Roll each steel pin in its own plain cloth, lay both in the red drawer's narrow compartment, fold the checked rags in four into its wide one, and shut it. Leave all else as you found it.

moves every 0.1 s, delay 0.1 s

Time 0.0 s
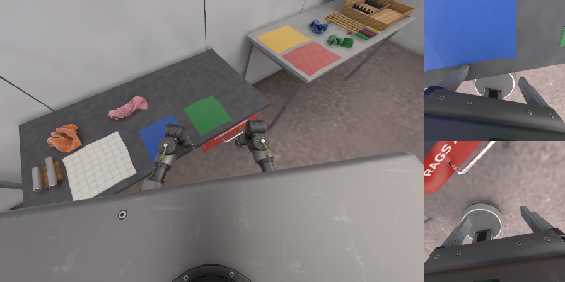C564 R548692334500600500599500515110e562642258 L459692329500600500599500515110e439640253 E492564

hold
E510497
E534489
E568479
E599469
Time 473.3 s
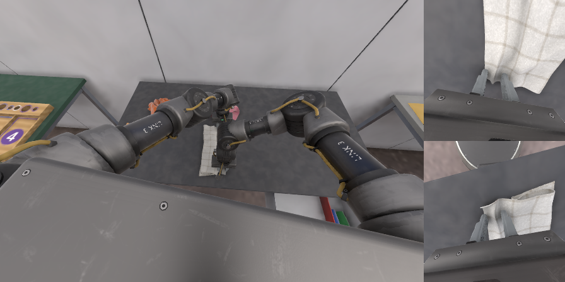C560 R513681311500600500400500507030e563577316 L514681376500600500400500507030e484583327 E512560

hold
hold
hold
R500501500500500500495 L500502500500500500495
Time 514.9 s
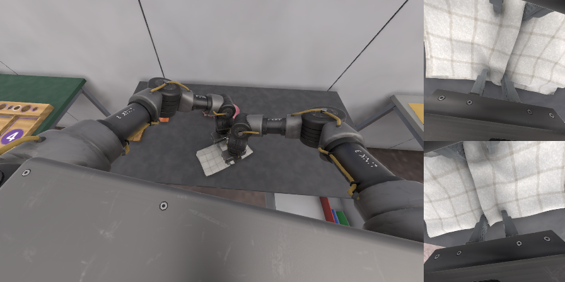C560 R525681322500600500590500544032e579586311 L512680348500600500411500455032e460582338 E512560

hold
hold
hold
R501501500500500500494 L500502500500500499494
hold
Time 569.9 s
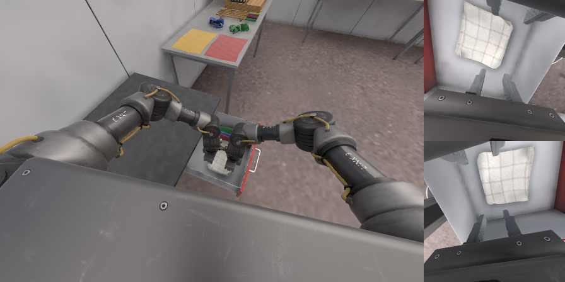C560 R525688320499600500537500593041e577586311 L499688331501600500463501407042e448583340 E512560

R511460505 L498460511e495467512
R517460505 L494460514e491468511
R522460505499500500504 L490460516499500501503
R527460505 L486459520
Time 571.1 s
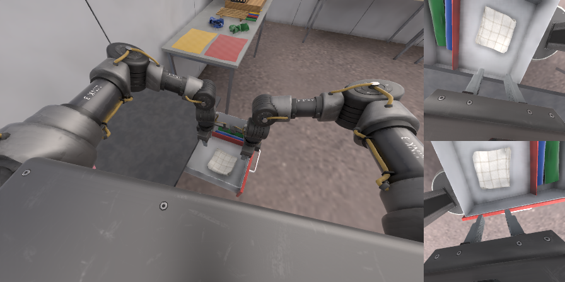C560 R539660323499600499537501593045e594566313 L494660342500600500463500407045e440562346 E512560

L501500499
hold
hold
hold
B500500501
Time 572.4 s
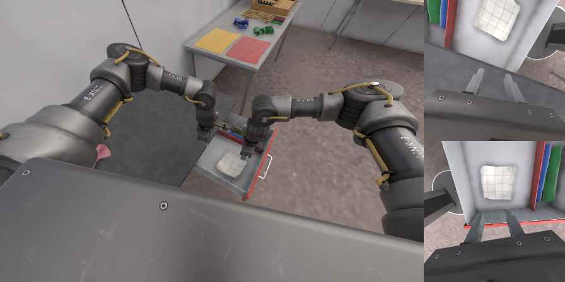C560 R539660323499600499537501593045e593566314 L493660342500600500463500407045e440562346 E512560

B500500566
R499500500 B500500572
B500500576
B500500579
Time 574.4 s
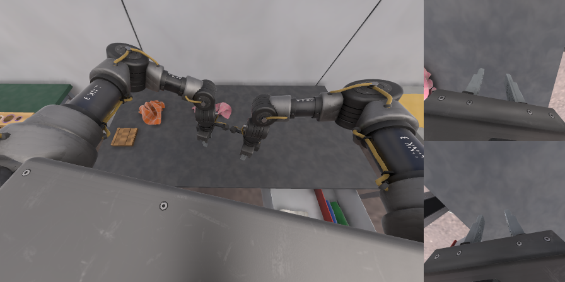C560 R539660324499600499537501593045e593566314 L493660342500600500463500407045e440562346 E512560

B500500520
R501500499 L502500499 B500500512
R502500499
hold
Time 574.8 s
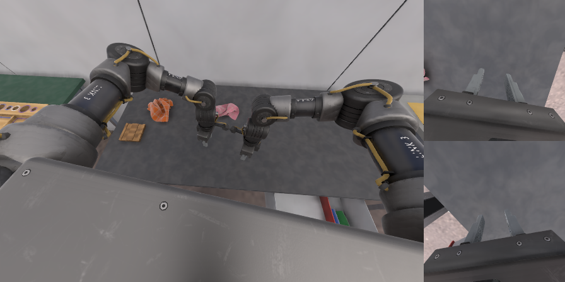C560 R539660323499600499537501593045e594566313 L494660342500600500463500407045e440562346 E512560

hold
hold
hold
R501500509502493499497 L496500509502504500497
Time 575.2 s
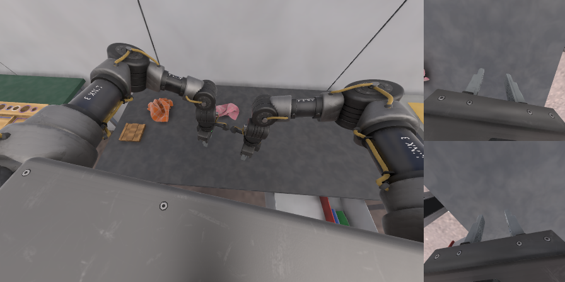C560 R539660323499600499537501593045e594566313 L494660342500600500463500407045e440562346 E512560

R502500518504486498496 L492500519504508501496
R502500524505482497500 L489500525505510501500
R501500525505481497500 L489500526505510501500
R502500525505481497500 L490500525505510501500
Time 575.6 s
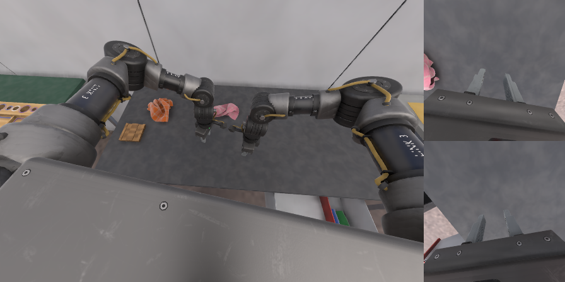C560 R540660331502600505517495598041e591564315 L490660350500600505452504412041e438561346 E512560

R502499525505482497496 L490499525506510501496
R502500524505482497500 L491500525506510501500
R502500525505482497500 L492500525506510501500
R501500525505481497500 L492500525505510501500
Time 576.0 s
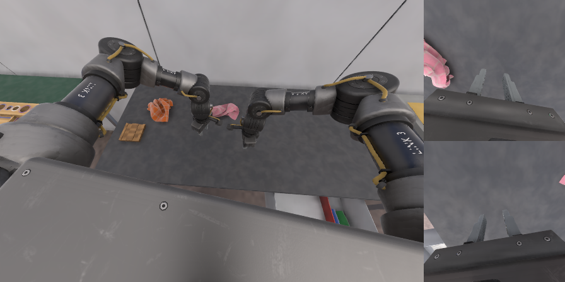C560 R541660341504599512492489599037e588562316 L487660360499599513441510420037e436559347 E512560

R501500526505481497496 L493500525505511501497
R501500525505482497500e495493502 L493500526505510501500
R502500525505482497500e495493502 L494500525506510501500
R502500524505482497500e495493502 L495499525506510501500
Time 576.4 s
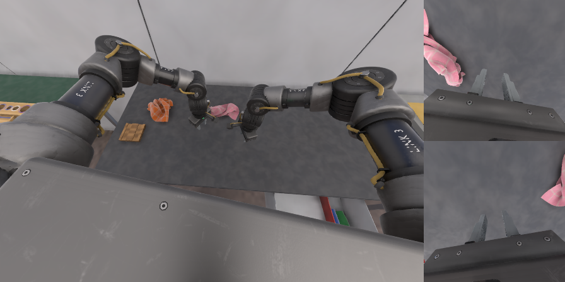C560 R541660351504598519467483593033e586560317 L484660370500598519430514430034e434558347 E512560

R501500525505481498497 L496500525506510501496
R500500525505482498500 L496500526505510501500e500496500
R500500525505482497497 L497501526505511502497e501497500
R500500526506482495500 L498500526506512503500e505497500
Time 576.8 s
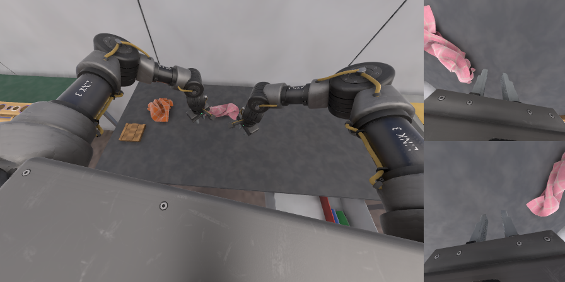C560 R541661361502597526444480581027e583558317 L483661380502597526421517441027e434558347 E512560

R500501527506483493500 L497501527508512505500e507499500
R498501530507484492500 L498500529509513506500
R497502530508484491495e481507503 L498502530509513506495
R496503531508484491500e482509502 L499502531508513506500e505510499
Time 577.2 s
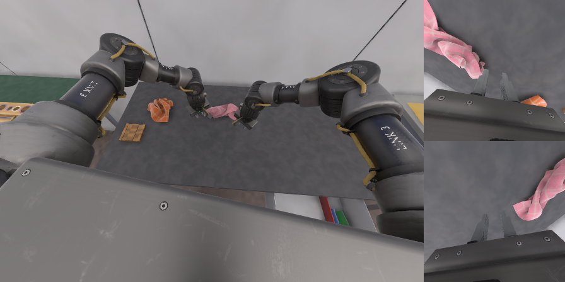C560 R541662372505594535426480564022e577559319 L482662391500593536411516458022e438558347 E512560

R495504532508483491497e483512501 L498503532509513506500e501514498
R494504532507483491500e483515500 L499504532509513506500e504514498
R493504531507483491500e484517499 L499505531509513506495e505513498
R493505530508484492500e485518498 L500505529509513506500e505515498
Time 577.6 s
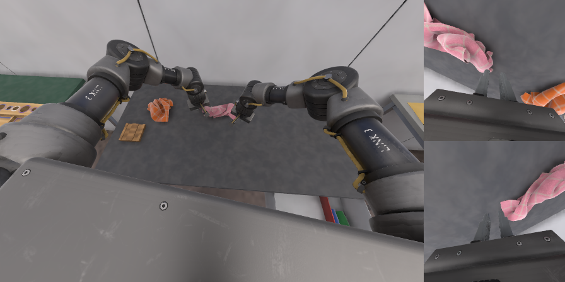C560 R539663384507589545411485543019e570564319 L481662403500589546404512476017e440562346 E512560

R493506529508484492495e486518497 L500506527508513506500e503516497
R495507526508484491500e488519496 L500506525508513506500e504514497
R495507523508484491500e490519496 L500508523509513506495e503515497
R496507520508483491500e495517496 L500508520509514506500e500516497
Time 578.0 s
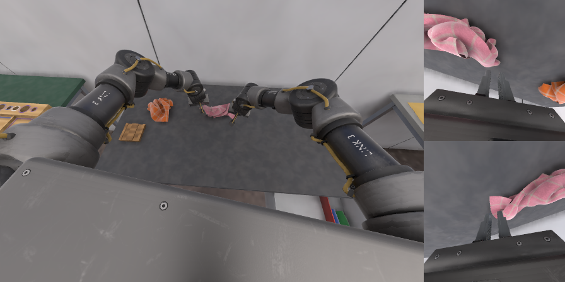C560 R537665395506583555403493522014e565571317 L481665413502583555400506494012e441568345 E512560

R497509516507484492500e497518495 L501509516508513506500e499518497
R499513512505490495500e495521494 L501512512506508504500
R500518509503496498497e490525492 L501517509
R500523507e483530489 L501523506
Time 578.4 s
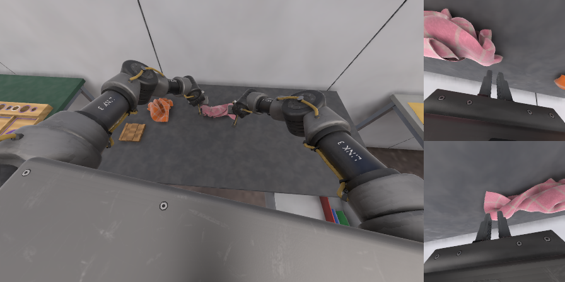C560 R536670400504579561400499507014e562579315 L482670419504579561400500506012e443575343 E512560

R500525505e477532487 L501524505
R500518502500500500500e482522490 L501517502
L500507501
hold
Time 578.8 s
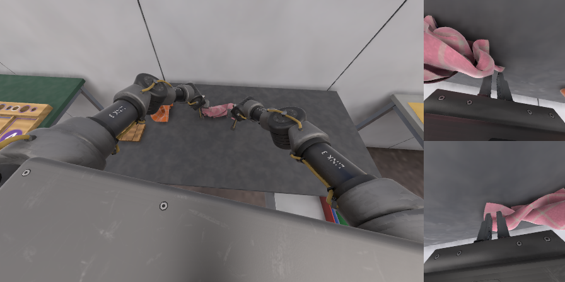C560 R536677401504579561400500507011e555588311 L482677420504579561400500506012e447582341 E512560

L500500499
hold
hold
hold
hold
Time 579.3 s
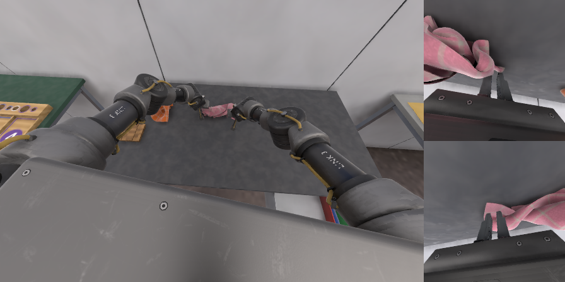C560 R536677401504579561400499507011e556587311 L482677420504579562400500506012e447582341 E512560

hold
R499499500 L499500500
hold
R499500500 L499500501
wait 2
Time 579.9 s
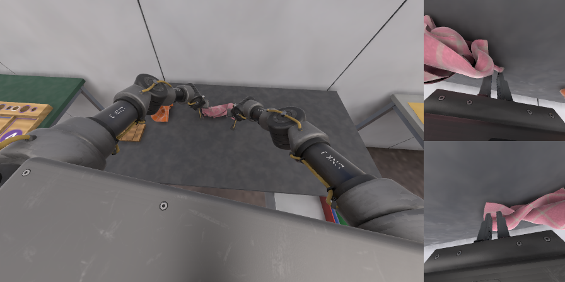C560 R536677402504579561400499507011e555588311 L482677420504579562400500506012e447582341 E512560

hold
R500502500 L500502497
R500503500 L500504495
R499505499 L500505495
R499505499 L500504495
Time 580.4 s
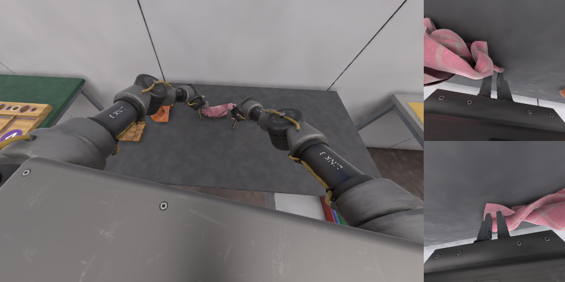C560 R536678402504579561400499507011e554589311 L481678419504579562400500506012e447582340 E512560

R499505499 L501504497
R501503500 L500503498
R501503500 L500503500
L500503500
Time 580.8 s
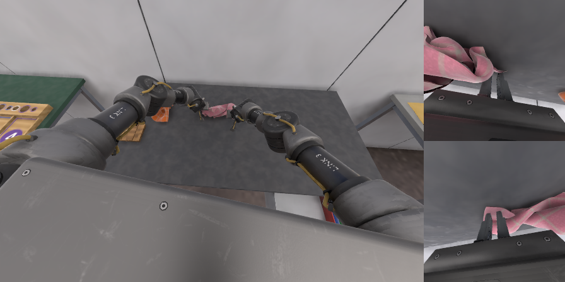C560 R535679402504579561400499507011e552590310 L482679419504579562400500506012e447583340 E512560

R500504500
L500504500
hold
hold
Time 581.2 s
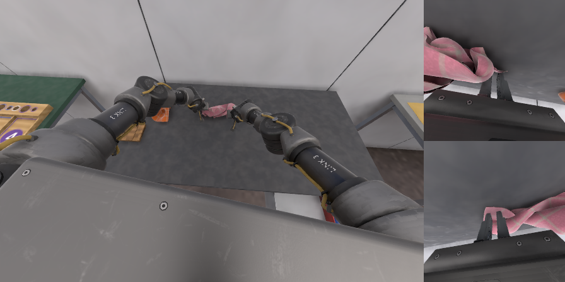C560 R536679402504579562400499507011e550591310 L482679419504578562400500506012e447584341 E512560

hold
R502504496498500500500 L497503497498500500500
R503504493497500500500 L494503493497500500500
R504504490496500500500e524494504 L491503489496500500500
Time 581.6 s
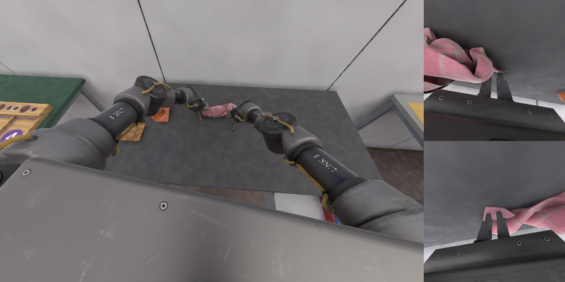C560 R536679401504579561400500507011e553590311 L481679418504579561400501506012e445583341 E512560

R505503487496500501500e527495505 L490503487496500501500
R506503483495500501500 L488503483495500501500
R506503479493500501500 L487503479493500501500
R506504475491500500500 L485503474492500501500
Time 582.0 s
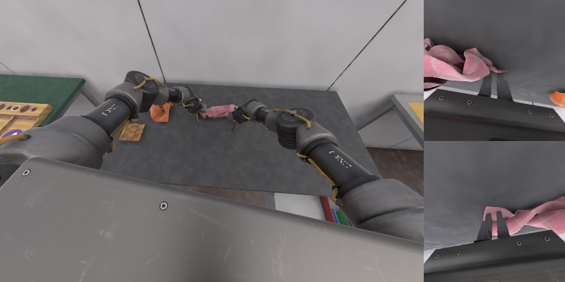C560 R538679395503583556400499507011e563587312 L477679411504582557400500506012e438579343 E512560

R506504472491500500500 L483503471491500501500
R508503469491500500500 L483503467491500500500
R509503466491500501500 L482503465491500500500
R509503465491500501500 L483503463491501501500
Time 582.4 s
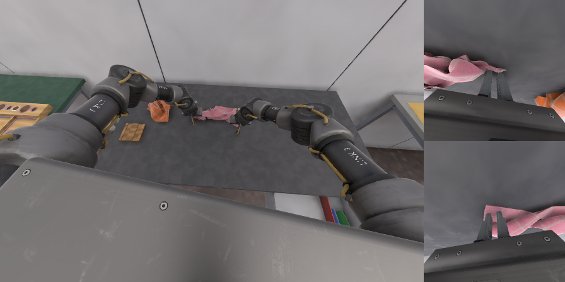C560 R540679384503588547400499507011e574584313 L471679399504588548400501506012e428575343 E512560

R508503464491500501500 L483503463491500501500
R507503465491500500500 L484503463491500501500
R507503466491500500500 L485503464491500501500
R507503467491499501500 L486503465491500501500
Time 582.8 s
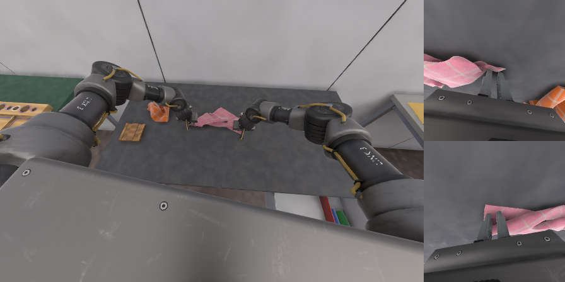C560 R543680371502593538400500507011e583582312 L465680386503592538400501506012e419573343 E512560

R507503468491500501500 L488503466491500501500
R506503469491500501500 L488503466491500501500
R506503469491500500500 L489503466491500501500
R506503468491500500500 L489503466492500501500
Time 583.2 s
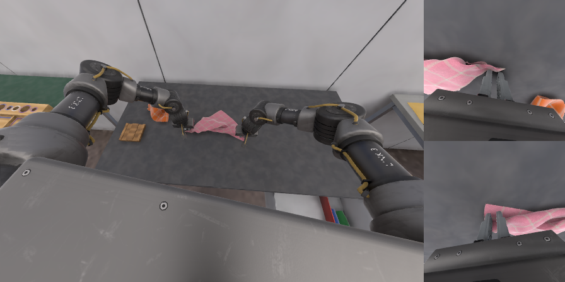C560 R545680359501596528400499507011e589581311 L460680373502596528400501506012e413571342 E512560

R506503468491500500500e510497498 L490503466492500501500
R505503468491500501500 L490503466491500501500
R505503470492500501500 L491503468491500501500
R504502479494500500500 L494503479
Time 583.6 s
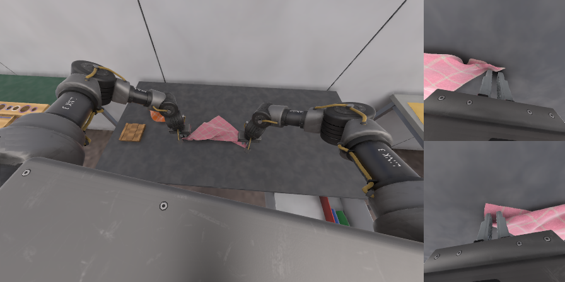C560 R547680348500598518400499507011e593580310 L457680360502598518400500506012e409571341 E512560

R502502490 L497503490
hold
hold
hold
hold
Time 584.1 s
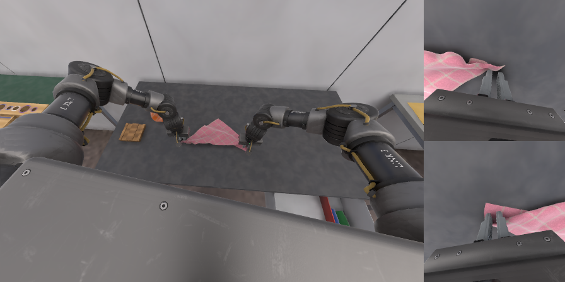C560 R547680345500599515400499507011e593580310 L456680358502599516400501506012e408571340 E512560

R501502492498494500500 L498503492498500500500
R501502484496489499500 L497503484496500500500
R502503478495485499500 L496503478495500501500
R501503478495485499500 L495503478495500501500e499499500
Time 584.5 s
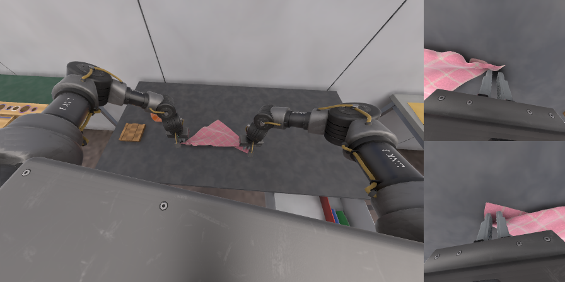C560 R548680341500599512400500495011e595580309 L456680353502599512400501506012e407571340 E512560

R502502479495485499500 L495503479495500501500e499499500
R502502479495485499500 L496503480495500501500
R502502480495485499500 L496503480495500501500
R502502480496485499500 L496503481495500501500
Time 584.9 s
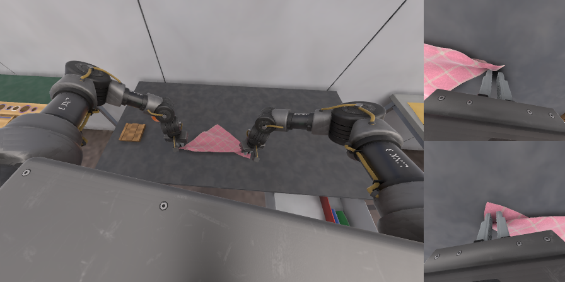C560 R548680333499600506403500476011e596579309 L454680345501600507400501506012e406571340 E512560

R502502481497484499500 L496503482496500501500
R502502481498483499500 L497503483
R502502482498483499500 L497503483498500500500
R502502482498483500500 L497503483
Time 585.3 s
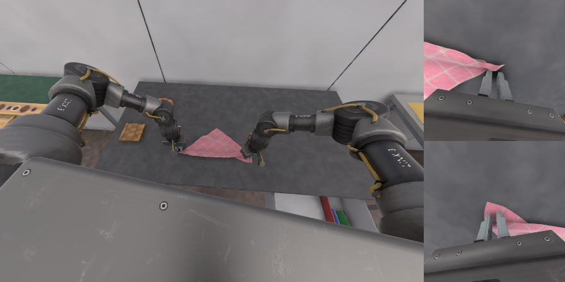C560 R548680326499600503411501455011e598578309 L453680339501600503400501506012e405572339 E512560

R502502483499483500500 L497503484
R502502483499483500500 L497503484499500501500
R502502483499483500500 L497503485498500501500
R502502484498483500500 L497503485
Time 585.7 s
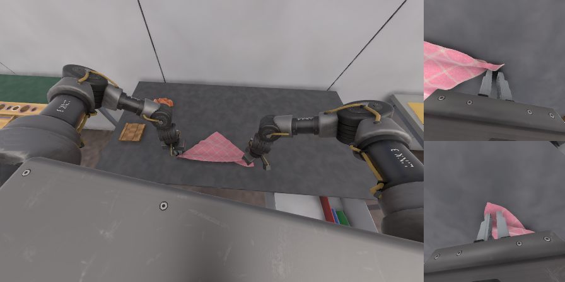C560 R549681320499600501423500436011e600577308 L453680333501600502400501506012e404573338 E512560

R502502485499483500500 L497503486
R502502486499485499500 L497503487499500501500
R502502490499490499500 L497503492
R501502495
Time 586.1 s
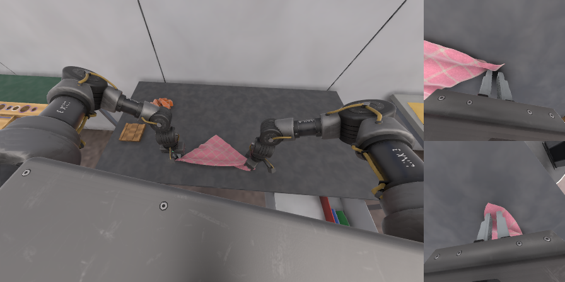C560 R550681315499600500436500423011e600576308 L452681329501600500400501506012e403574338 E512560

hold
L499503499
hold
R499495499500501500505 L500498499499500500504
R495484499500503500500 L501491500499499500500
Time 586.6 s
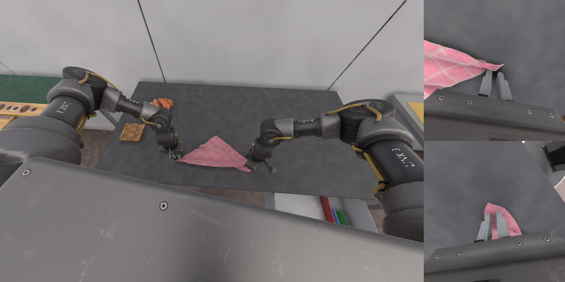C560 R550680314500600500437499423014e600576308 L452680328501600500400501506012e403574338 E512560

R492476500500505500506e496482507 L503484503500498500508
R492477500499506500500 L505482504
R496485500499516500504 L508483504500495501504
R498493499500534500500 L513484507500491501500
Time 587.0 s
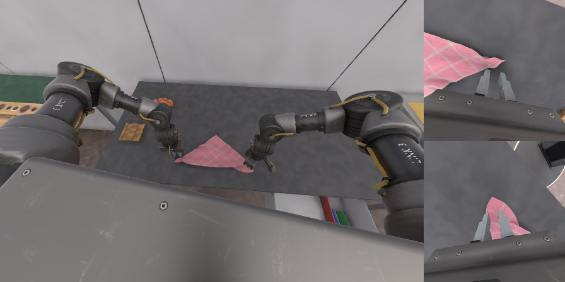C560 R547672314499600499425499434024e600571310 L454673330500600500400500501024e404569339 E512560

R500498500500548500504 L520484511500487500503e519488509
R500500500500554500500 L527485515500486500500
R500501500499555500503 L533486518500486500504
R500501500499555500500 L537488520500486500500
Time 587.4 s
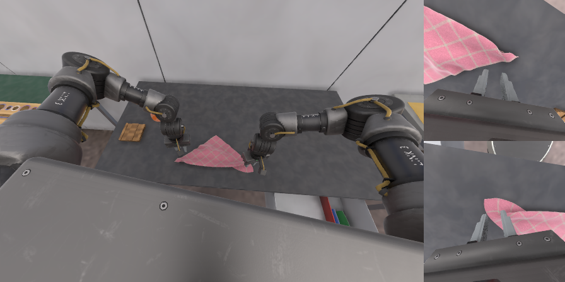C560 R547671314499600499400499491031e601574308 L463668335500600500401500485031e412565343 E512560

R500500500499555499504e502509496 L538490520500486500504
R501500500500555499500 L538493520500486500500
R500500500500555499500e501506497 L536496520500486500500
R500501499500555500500e501499500 L534499519500486500500
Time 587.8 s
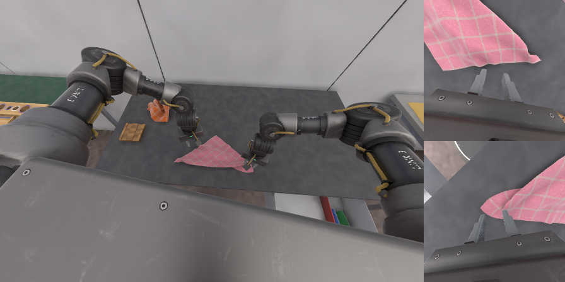C560 R547672314499600499420500560035e602578307 L478665343500600500406500466035e425565345 E512560

R500500500500556500505 L533501517500486500504
R500500500499556500500e500502499 L533504517500487500500
R500500500499555500500e498499501 L533506517500487500503
R500500500499555499500e498495503 L533508517500487500500
